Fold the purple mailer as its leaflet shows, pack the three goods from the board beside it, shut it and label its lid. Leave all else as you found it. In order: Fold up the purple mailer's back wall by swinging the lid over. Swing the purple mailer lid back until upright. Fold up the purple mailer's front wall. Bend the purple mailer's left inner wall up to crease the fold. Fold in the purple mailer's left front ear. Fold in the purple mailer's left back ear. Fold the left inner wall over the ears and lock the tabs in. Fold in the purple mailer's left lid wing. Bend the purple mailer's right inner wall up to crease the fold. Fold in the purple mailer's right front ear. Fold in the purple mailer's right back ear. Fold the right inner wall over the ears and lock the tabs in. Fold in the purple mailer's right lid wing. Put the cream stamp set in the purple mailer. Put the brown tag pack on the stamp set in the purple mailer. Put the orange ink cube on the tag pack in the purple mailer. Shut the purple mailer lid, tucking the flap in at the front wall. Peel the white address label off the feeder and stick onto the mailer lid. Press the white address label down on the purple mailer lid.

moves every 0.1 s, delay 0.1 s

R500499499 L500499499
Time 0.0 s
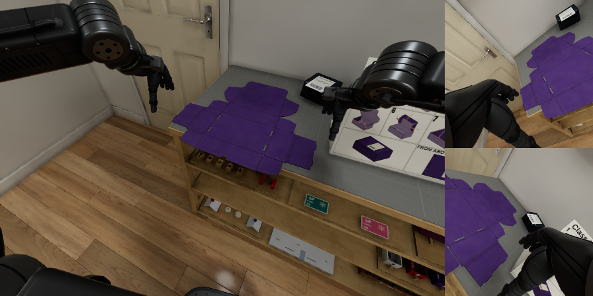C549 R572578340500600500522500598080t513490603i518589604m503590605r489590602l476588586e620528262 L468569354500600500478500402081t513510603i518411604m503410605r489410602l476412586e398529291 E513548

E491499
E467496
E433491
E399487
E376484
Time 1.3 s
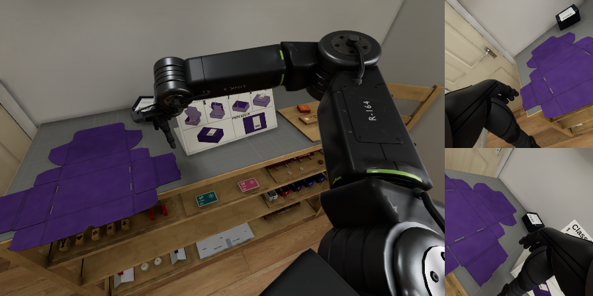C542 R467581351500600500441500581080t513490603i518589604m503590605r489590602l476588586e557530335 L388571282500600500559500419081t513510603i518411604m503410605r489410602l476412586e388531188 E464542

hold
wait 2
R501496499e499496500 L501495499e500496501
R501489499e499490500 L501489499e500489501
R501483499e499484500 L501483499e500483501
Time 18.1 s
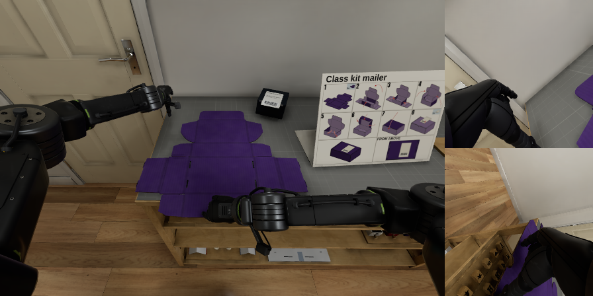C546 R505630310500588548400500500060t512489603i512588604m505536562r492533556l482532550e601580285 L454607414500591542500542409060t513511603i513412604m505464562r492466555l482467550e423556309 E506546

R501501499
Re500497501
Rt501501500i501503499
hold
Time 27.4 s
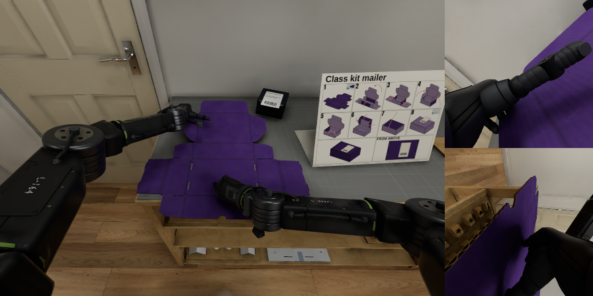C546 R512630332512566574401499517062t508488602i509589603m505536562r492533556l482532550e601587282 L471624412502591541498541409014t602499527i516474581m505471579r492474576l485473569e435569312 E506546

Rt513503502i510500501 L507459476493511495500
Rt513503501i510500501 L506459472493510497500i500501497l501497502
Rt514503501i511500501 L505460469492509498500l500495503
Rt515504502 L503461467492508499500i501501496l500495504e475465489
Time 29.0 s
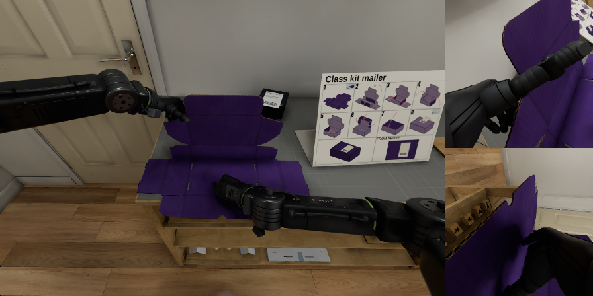C546 R512629333512566574401499517061t511489603i512590603m505536562r492533556l482532550e601587282 L475590360521598504446515417014t602499526i515474579m505472579r492474576l484472569e398540291 E506546

Ri512497502 L500512457490521496500i502501499e487512487
Ri512495502 L500516458488519496500i502500503e490514490
Rt513507502i512494502 L500518460487517496500i501500504e493514493
Ri512493502 L500522462485516497500i499499504e496513497
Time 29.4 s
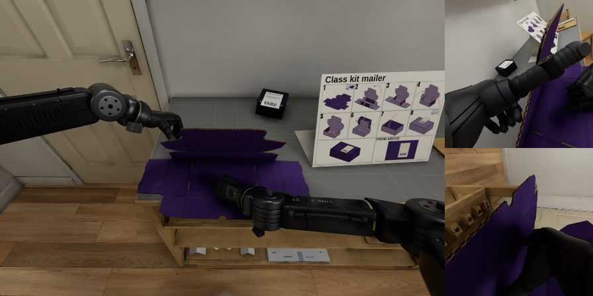C546 R512629333512566574402499517061t510489603i512590603m505536562r492533556l482532550e601587282 L475595345524596488428509431014t602499527i518474578m505472579r492474576l484473569e393544286 E506546

Rt512507502i512492503 L502523472487512498500i498499505
Rt512508502i512491503 L506525487491507499500i498499504
Ri512489503 L510525500
Ri512488503 L513525508i499499499
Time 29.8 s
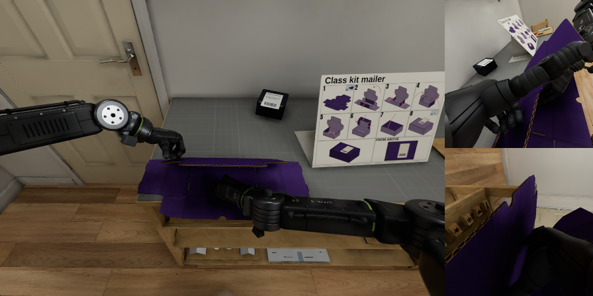C546 R512630333512566574402498517062t510488602i512589603m505536562r492533556l482532550e601587282 L476603336524593472420502440014t602499527i516474583m505472579r492474576l484473569e393548286 E506546

Rt511509502i511487504 L513524511i499499497
Rt511508502i511486504 L514523512501500500500i500498498
Rt511507502 L514522513502500500500i502499497
Rt510505501 L515522513503500500500
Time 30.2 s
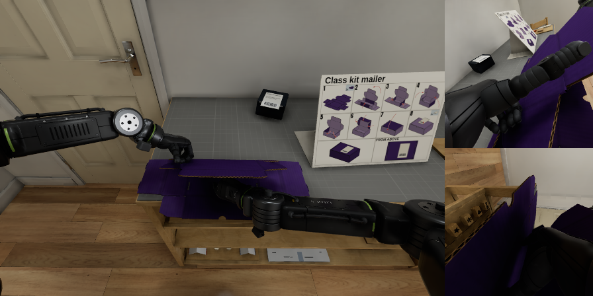C546 R512630333512566574402498517061t510488602i512589604m505536562r492533556l482532550e601588282 L480611339524593471419502441014t602499526i515473579m505472579r492474576l484472569e397552291 E506546

L515521514i502500500
L515520515503499500500i502501503e517506516
L514521516i501501503m500499500
Rt509504501i512486504 L511521517503500500500i499501503
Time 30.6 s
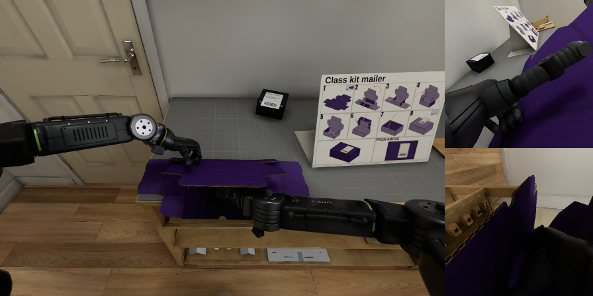C546 R512629333512566574402498517061t510489602i512588604m505536562r492533556l482532550e601587282 L485618345524593473420504441013t602499527i518475577m505472578r492474576l484473569e403554296 E506546

Rt508504501 L508522516i498499505
Rt507504501 L505523512502500500500i498496507m500499502
Rt506504500 L502521507i499493510m500499503
L501516502m500500501
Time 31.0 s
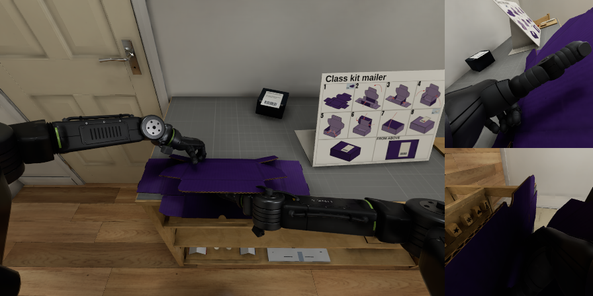C546 R512629333512566574402498517060t509490602i513588604m505536562r492533556l482532550e601587282 L488623350524594476419505441013t602499527i516477574m505471579r492474576l484473569e408557301 E506546

Rt506503500 Li501493510
Li502493510m500501501
Rt507503501 Lm499501502
Li502493510
Ri512487503 Lm500500503
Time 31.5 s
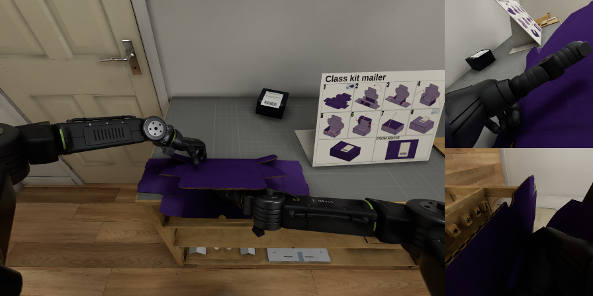C546 R512629333511566574402497517059t509490602i513588604m505536562r492533556l482532550e601587282 L488624351524594476420505441012t602499527i516477573m504472578r492474576l484473569e409559301 E506546

hold
Lm501499504
Li500493510m501498504
Lm501497504
Li499493510m500497505
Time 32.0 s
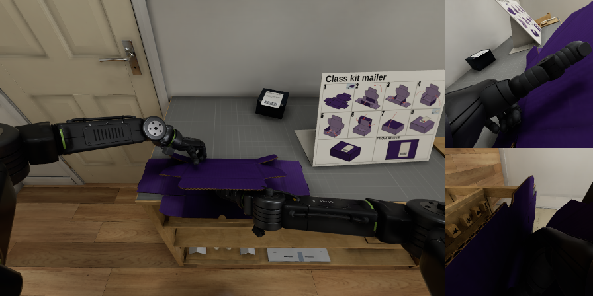C546 R512629333511566574401497517059t509490602i513587604m505536562r492533556l482532550e602587282 L488624351524594476420505441013t602499527i517476574m505472578r492474576l484473569e409559301 E506546

Li499493510m499497505
Li500493510m498497506
Li501493510
Li502493510
hold
Li502493510
Lm501498505
L501508496m502499504
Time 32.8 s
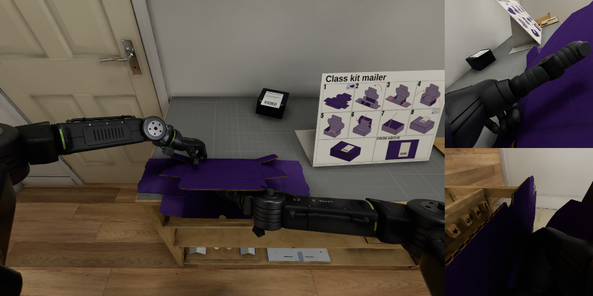C546 R512629333511566574401497517059t509490602i513587604m505536562r492533556l482532550e602587282 L488624351524594476420505441014t602499527i516474575m504471579r492474576l484473569e409559301 E506546

Li502493509
Li502494509m502500503
Li501495508m500500503
Li500497506m499500502
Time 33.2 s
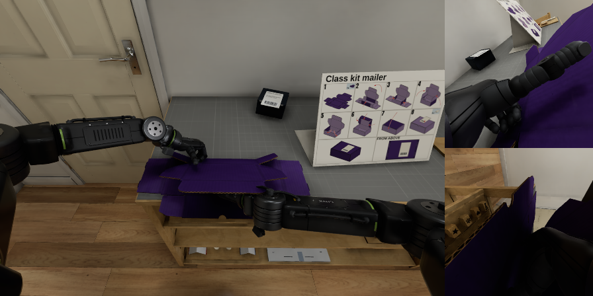C546 R512629333510566574401497517059t509490602i513587604m505536562r492533556l482532550e602587282 L488625351524594476420505441015t602499527i517473576m506472579r492474576l484473569e409559301 E506546

Li499498505m498499502
Li498500504m498499501
Li498501503m498498501
Li498501503
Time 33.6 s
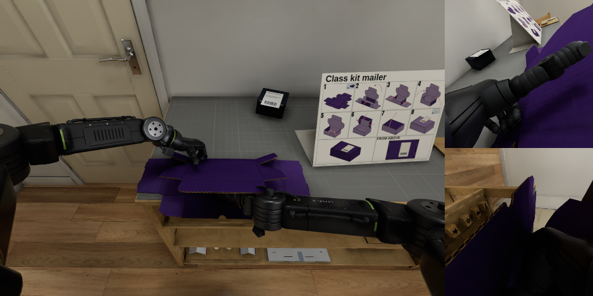C546 R512629333510566574401497517059t509490602i513587604m505536562r492533556l482532550e602587282 L488625351524594476420505441014t602499527i517473576m505472579r492474576l484473569e409559301 E506546

Ri512487503
Lm501498503
Li501500505m502498504
Li502499505
Li502498506m502499504
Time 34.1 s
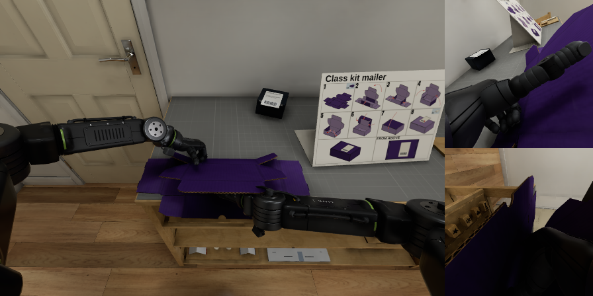C546 R511629333511566574401497517059t509491602i513587604m505536562r492533556l482532550e601587282 L488625351524594476420505441014t602499527i515475576m505471579r492474576l484473569e409559301 E506546

Li502497507
Li502496508m500501502
Li501495508m498501501
Li500494508m498502500
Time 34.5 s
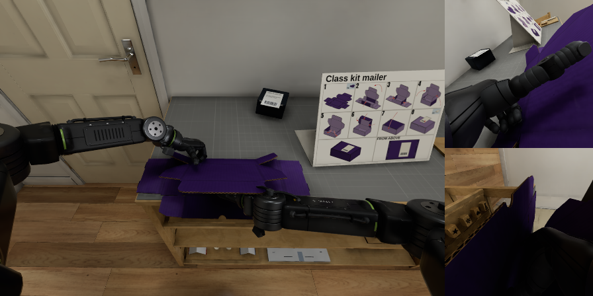C546 R511629333510566574401497517059t509490602i513587604m505536562r492533556l482532550e602587282 L488625351524594476419505441014t602499527i518475576m506471580r492474576l484473569e409559301 E506546

Li498494509m498501499
Li499494509m498501498
Li499494509m498501497
Lm500500497
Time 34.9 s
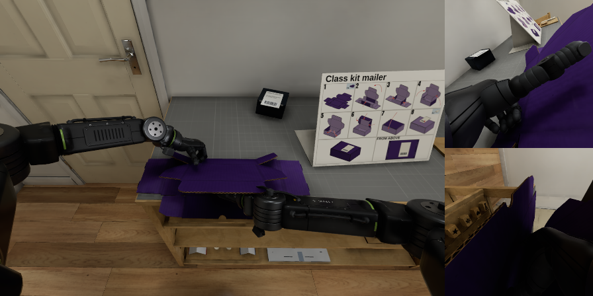C546 R511629333510566574401497517059t509490602i513587604m505536562r492533556l482532550e602587282 L488625351524594476420505441014t602499527i516474577m503472579r492474576l484473569e409559301 E506546

Li500494508m502499498
Li501495508m502499500
Lm501499502
Li502497507m500500502
Li502497506m500500502
Li502498506m500500503
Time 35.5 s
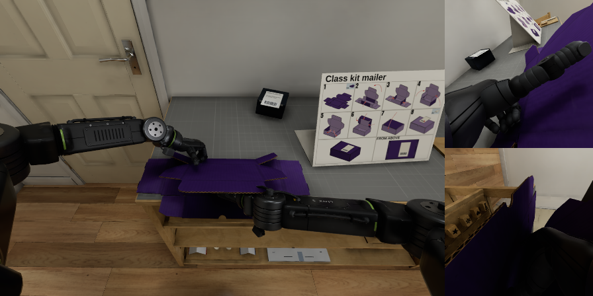C546 R511629333510566574401497517058t510490602i513587604m505536562r492533556l482532550e602587282 L488625351524594476420505441014t602499527i516473576m505472577r492474576l484473569e409559301 E506546

Li502499505m500500504
Li501499505m500499504
Ri511488503 Li500499505
Li498499505m500498503
Li498498505m500497503
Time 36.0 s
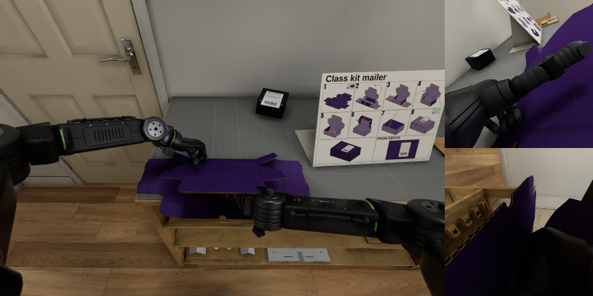C546 R512629333510566574401497517058t509490602i513587604m505536562r492533556l482532550e602587282 L488625351524594476420505441013t602499527i518474576m505472579r492474576l484473569e409559301 E506546

Lm500497502
Li499498506m499497501
Li499498506
Li500497506m499499500
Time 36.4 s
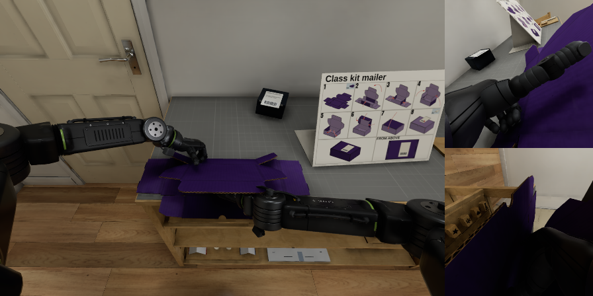C546 R511629333510566574401497517058t510491602i513587604m505536562r492533556l482532550e602587282 L488625351524594476420505441015t602499527i515474576m504470579r492474576l484473569e409559301 E506546

Lm500501500
Li502497507m501502500
Lm502504499
Li502496507m503505499
Lm503505498
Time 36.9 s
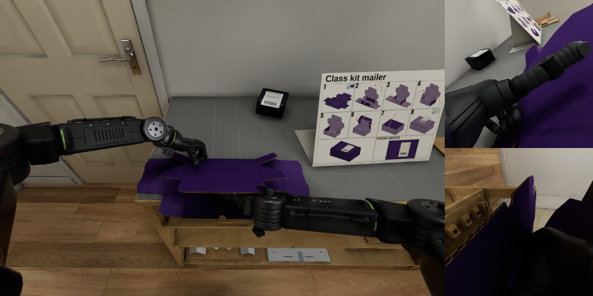C546 R511629333510566574401497517058t510491602i513587604m505536562r492533556l482532550e602587282 L488625351524594476420505441014t602499527i516474576m505472579r492474576l484473569e409559301 E506546

Li501495508m501503498
Li501495508m499502498
Lm498499499
Li500494508m498497500
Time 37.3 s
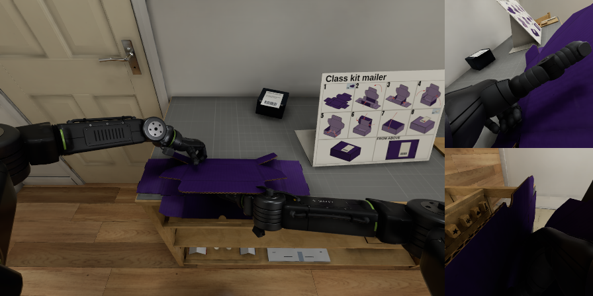C546 R512629333510566574401497517058t510491602i513587604m505536562r492533556l482532550e602587282 L488625351524594476419505441013t602499527i518474576m506474577r492474576l484473569e409559301 E506546

Li499495508m498494502
Li499495507m499498502
Li499496507m500500501
Li499497506m501502500
Ri510488503 Li499498505m502503500
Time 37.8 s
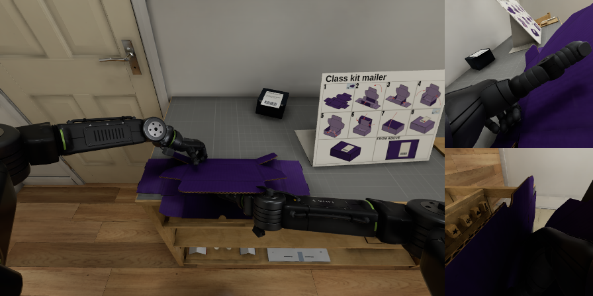C546 R512629333510566574401497517058t510491602i513587604m505536562r492533556l482532550e602587282 L488625351524594476420505441015t602499527i516473576m504470579r492474576l484473569e409559301 E506546

Li499499505m502504500
Li501500504
Li502501504m501504499
Lm499503499
Li502499505m498501499
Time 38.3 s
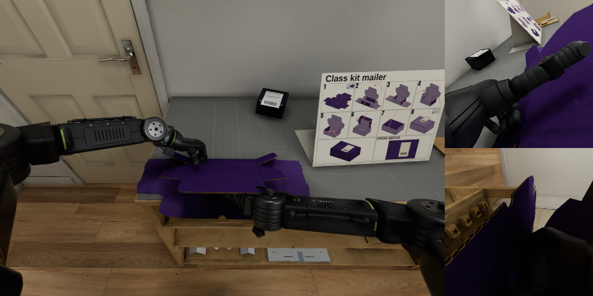C546 R511629333510566574401497517058t509491602i513587604m505536562r492533556l482532550e602587282 L488625351524594476420505441012t602499527i516475576m506474579r492474576l484473569e409559301 E506546

Li502497506m498498499
Li501496507m498495500
Li500495508m499495501
Li499494508m501499501
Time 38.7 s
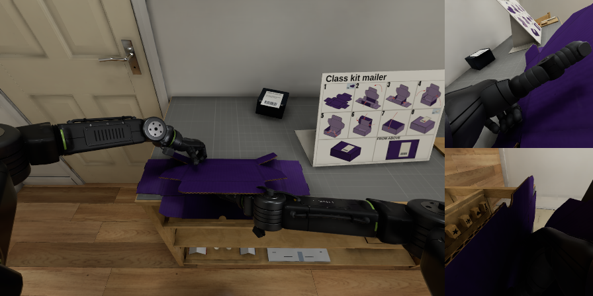C546 R511629332510566574401497516058t509491602i513587604m505536562r492533556l482532550e602587282 L488625351524594476419505441014t602499527i518475576m503471578r492474576l484473569e409559301 E506546

Li499494509
Li499494508m501502500
hold
hold
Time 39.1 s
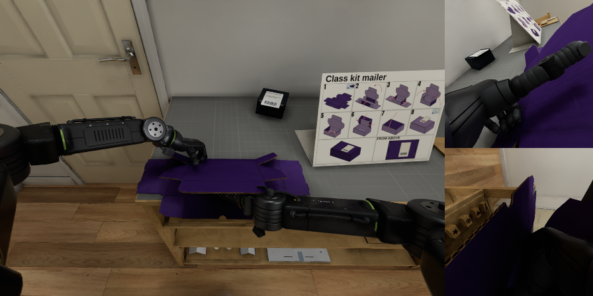C546 R512629333510566574401497516058t509491602i513587604m505536562r492533556l482532550e602587282 L488625351524594476420505441015t602499527i516473577m505471578r492474576l484473569e409559301 E506546

Li501496507
Li501497506
L499498496i502498506m501501501
L497485494499500500500i502499505
L493473489497500500500
L486464483496500500500i501501503e481479486
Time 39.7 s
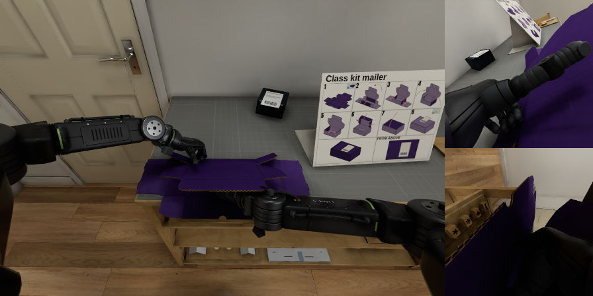C546 R511629332510566574401497516058t509491602i513587604m505536562r492533556l482532550e602587282 L488622350524594475419505441014t602499527i517473580m505472579r492474576l484473569e408558300 E506546

L480461478495500500500i499502502m499499499e476479481
L476462476494500500500i498503500e475481477
L476461477495500500500i498503498e475484475
L477459480i498501496e478486476
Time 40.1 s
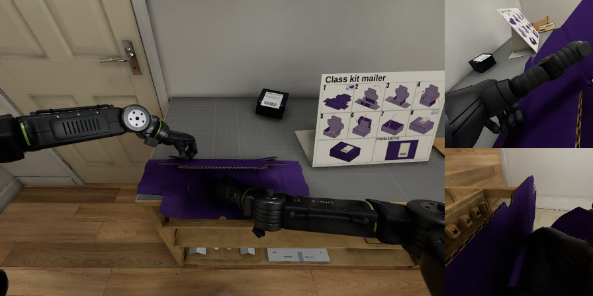C546 R512629333510566574401497516058t509491602i513587604m505536562r492533556l482532550e602587282 L481610343524592470420501440014t602499527i516475582m505471578r492474576l484473569e401552295 E506546

L481461491501498500500i499499497e482486479
L487466506506494501500i501498499e489487486
L493473520511490502500i502497501e495486492
L497478529515488503500i502497502
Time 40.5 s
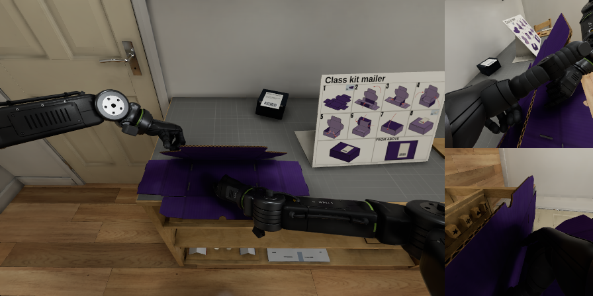C546 R512630333510566574401497516058t509491602i513587604m505536562r492533556l482532550e602588282 L475598341524593474422503437014t602499526i516474579m504471578r492474576l484473569e394547288 E506546

L499483534515486503500i501497503
L499487536513483503500i500499504
L500490538511481503500i500501503
L500492538509479503500i499504500
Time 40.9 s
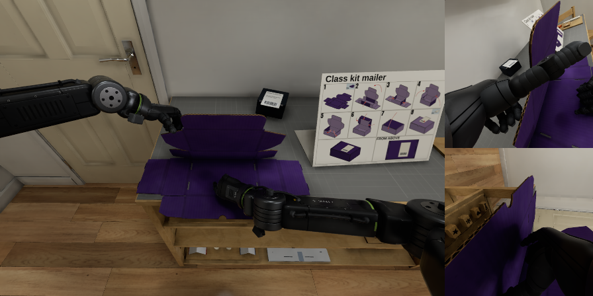C546 R512629333510566574401497516058t509491602i513587604m505536562r492533556l482532550e602587282 L474591353524597493434511426015t602499527i517471583m504471578r492474576l484473569e395542288 E506546

L500494541509479502500i498505496
L499498544508480502500i497505493e518490517
L498501546508482502500i498502494e520494519
L497504545508483502500i500498499e521496519
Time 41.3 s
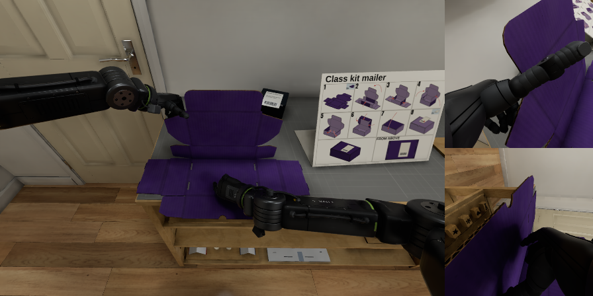C546 R512629333510566574401497516058t509491602i513587604m505536562r492533556l482532550e602587282 L474590367521597508453517414013t602499526i515477578m504471578r492474576l484473569e400539292 E506546

L495504538506487501500i502497502
L492501527i502497503
L482499517
L470498510
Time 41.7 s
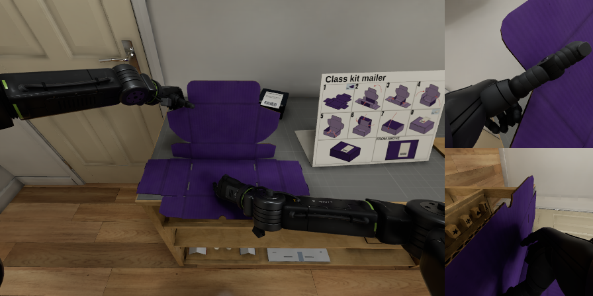C546 R511629333510566574401497516058t509491602i513587604m505536562r492533556l482532550e602587282 L471590379518597516464522409014t602499527i516474579m504471578r492474576l484473569e405538297 E506546

L459497507i500500501
L453496505
L453496503
L457496501e484504484
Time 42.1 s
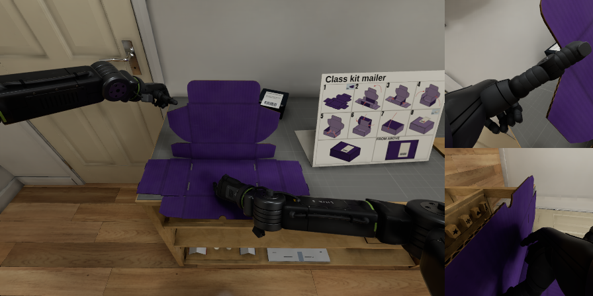C546 R512629333510566574401497516058t509491602i513587604m505536562r492533556l482532550e602587282 L458589382518597516465522409014t602499527i516474580m504471578r492474576l484473569e401540294 E506546

L469497500
L483498500
hold
hold
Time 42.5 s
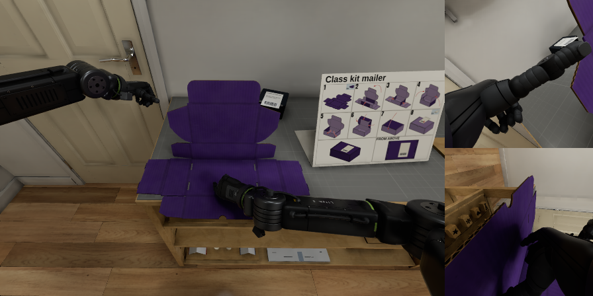C546 R512629333510566574401497516058t509491602i513587604m505536562r492533556l482532550e602587282 L448588382518597517465522409014t602499527i516474580m504471578r492474576l484473569e397541289 E506546

Ri509488503
hold
hold
L501500501
L501501502
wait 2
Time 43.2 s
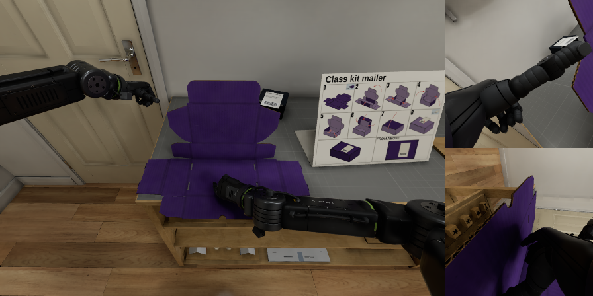C546 R512629333510566574401497516058t509491602i513587604m505536562r492533556l482532550e602587282 L448588382518597516465522409014t602499527i516474580m504471578r492474576l484473569e397541289 E506546

hold
Ri510488503
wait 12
R502498502497500497500 L499501488502502500500t500501506i501496503m500499496r500500495l502499497
R503488503494500497500 L497502474503504499500t490503534i500475511m501494486r500493480l497495482
R504478507490500498500 L494503459504506498500t470502553i497465510l498495483
R505473509486499499500t501500501i506489502 L493503450505508497500t447496554i497472506l497496490
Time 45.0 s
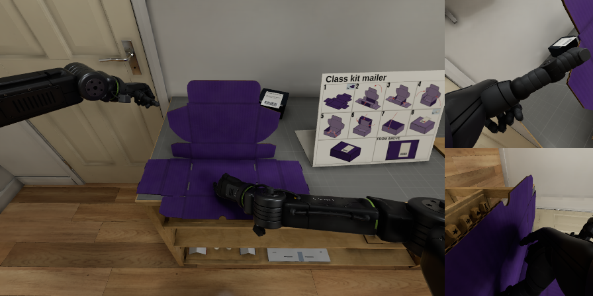C546 R512628333510568573401498516056t514492602i517586605m505536562r492533556l482532550e602585282 L448589379519597518463523410020t601500539i517466585m505469572r492473567l485471561e394542286 E506546

R505472512482498501500t497497501i499501500 L493502444505509496500t432485533i497485501m500498498
R505476513479498502500i494511498e501453517 L493503444505509496500t439484508m500498498l500499499
R505480515478498502500t500498500i492512497 L494503449504508497500t464490495
R506484516478498503500t500499500 L495503457504507497500t488496496
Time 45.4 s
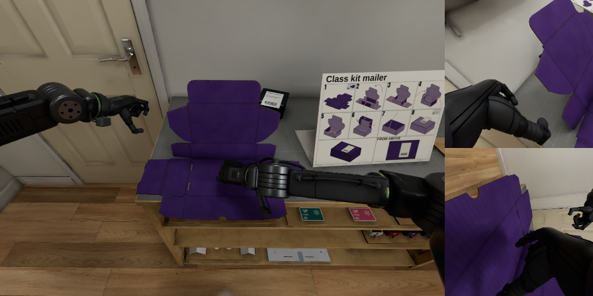C546 R513620336509580559401501515056t513490603i520581606m505536562r492533556l482532550e603573287 L445590362524595522456530415026t529489595i514437591m505464564r492467556l482467551e384547270 E506546

R506486517478498503500i496502499 L498502472t495498498
R506488517478498504500t499500500 L500501485501503499500
R505489518478498504500
R505492518479498503500 L501500498
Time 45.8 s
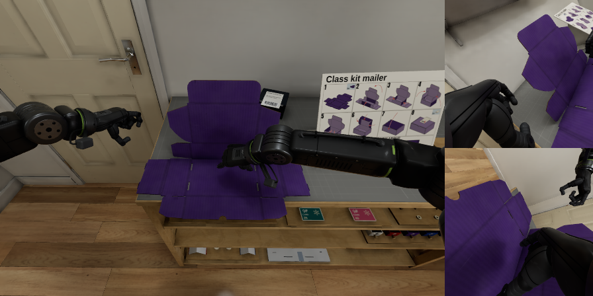C546 R515616341506592540401502512059t513489603i514587605m505536562r492533556l482532550e601561292 L444591351528593524452535419022t515485591i514437591m505464563r492467556l482467550e380551260 E506546

R504496517483498503500
R502500513488499502500
R502502508
R501501503497500501500
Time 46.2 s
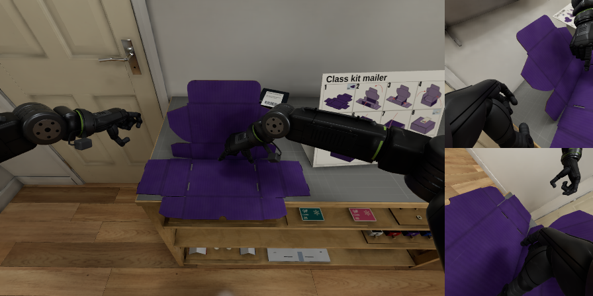C546 R516614347502599516400500510060t513489603i513589604m505536562r492533556l482532550e596560294 L444591351528593523452534420021t513484590i514437591m505464563r492467556l482467550e380551259 E506546

hold
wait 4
L501499498
R502500499
hold
